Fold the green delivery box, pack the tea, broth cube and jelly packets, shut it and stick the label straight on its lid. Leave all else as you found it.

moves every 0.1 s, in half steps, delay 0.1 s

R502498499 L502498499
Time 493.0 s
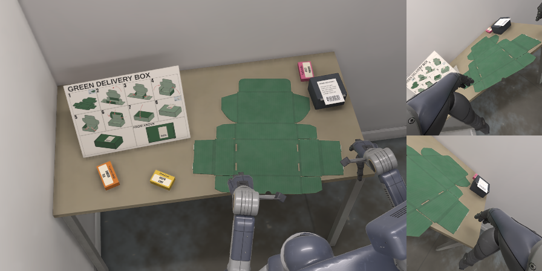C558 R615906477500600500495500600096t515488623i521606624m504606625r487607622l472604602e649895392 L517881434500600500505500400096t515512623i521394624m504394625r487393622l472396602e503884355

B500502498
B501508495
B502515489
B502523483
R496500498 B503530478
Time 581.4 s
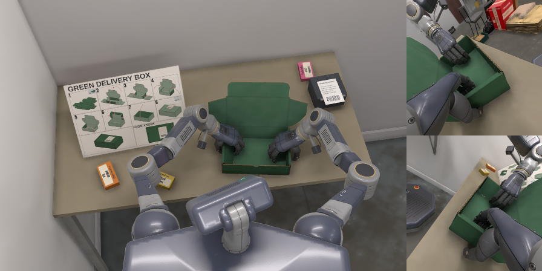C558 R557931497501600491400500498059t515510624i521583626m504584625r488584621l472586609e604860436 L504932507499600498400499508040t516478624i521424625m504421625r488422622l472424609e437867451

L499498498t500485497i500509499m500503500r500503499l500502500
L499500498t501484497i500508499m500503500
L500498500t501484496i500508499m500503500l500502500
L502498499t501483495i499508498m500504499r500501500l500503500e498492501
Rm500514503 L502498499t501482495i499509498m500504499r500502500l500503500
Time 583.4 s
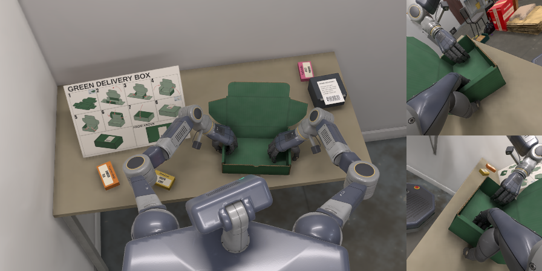C558 R557931497501600491400500498058t515510624i521583626m504582625r488584621l472586609e604860436 L500931507501600498400502508005t515461622i521442624m504440622r488436621l473436609e433868450

Rm499516503 L509494498499500496500r500503499
Lt504472486i499515494m500503499l500502500
Lm501504498r500502500l500502500
Rm500516503 Lt504472486l500502500
L509498496514502499500t503476489i498513495m500502499
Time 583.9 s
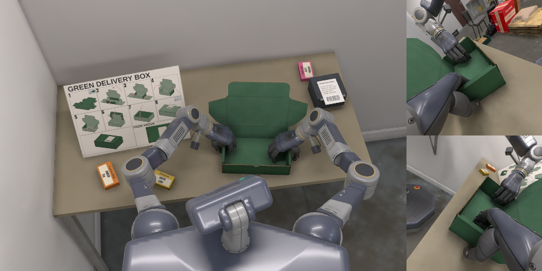C558 R557931497501600491400500498058t515510624i521583626m504583625r488584621l472586609e604860436 L500931507504600498400504507004t516460623i522442624m505441623r488439620l472440609e433868450

Rm500517503 L508502491535502496500t502479491i498511496m500501500r500501500
L506502488548502491500t502481492i498510497
L505506486552504485500t502482493i499509497e438542442
L503508488552508483500e450550435
L501508489551508481500t503482493i500508497e465562428
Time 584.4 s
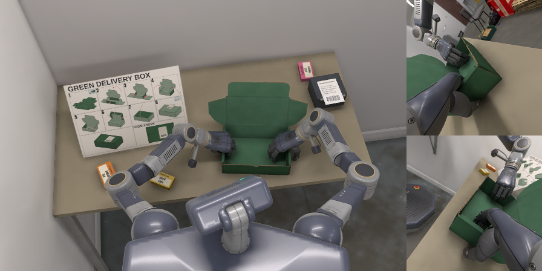C558 R557931497501600491400501498058t515510624i521583626m504583625r488584621l472586609e604860436 L500932506514591538401510513005t515462623i521442624m504441623r488440620l472441609e417877436

L503510490542506486500i500507498
L504512492531506491500t501483494l500501500
Rm501516503 L503520490522506496500t499481492i499508497m500499500
L503526490t497481492
L501530489512508499500
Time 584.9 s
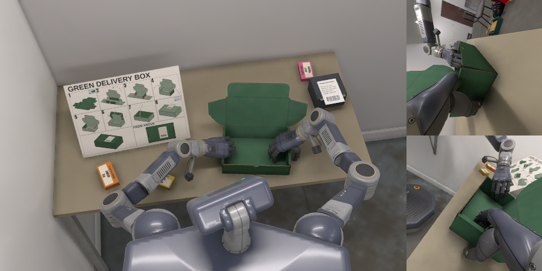C558 R557931497500600491400500498059t515510624i521583626m504585625r488584621l472586609e604860436 L500931507521581555402515516006t520463624i521444624m505441623r488440620l472441609e414885428

hold
Rm501514503 Lt497481493
hold
hold
L501520489t498488495i500504498
L501510489t500497499i500501500
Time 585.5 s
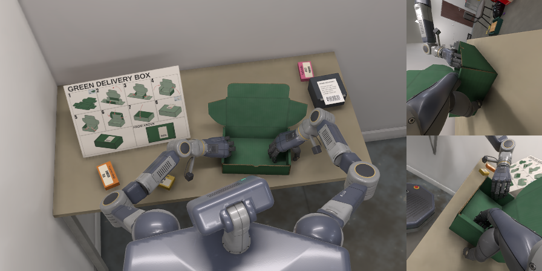C558 R557931497500600491400500498059t515510624i521583626m504585625r488584621l472586609e603860436 L500931507521581554402515516006t520463624i520444624m504440623r488440620l472441609e415885428

Rm500513503 L501500489t500501500i500499500m500499500r500499500l500499500
L503488490513506497500t500502500i500498500m500497500r500497500l500497500
L502470493509504498500t500502500i500496500m500496500r500496500l500495500e489494496
L504452499499500498500t499506499i500494500m500494500r500494500l500492500e487472515
L508436504478498504500t497516500i500485501m500485502r500488501l500488501e496440548
